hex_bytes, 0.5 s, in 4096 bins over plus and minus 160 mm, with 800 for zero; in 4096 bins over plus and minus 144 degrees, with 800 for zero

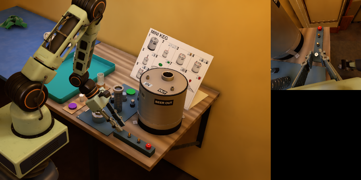R -27 964 1028, 62 76 -21, -32 0 -95, 25. Base. Camera 1813, 3 60 80, 100 -5 0

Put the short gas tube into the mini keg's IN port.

802802803800800800FFE800800800
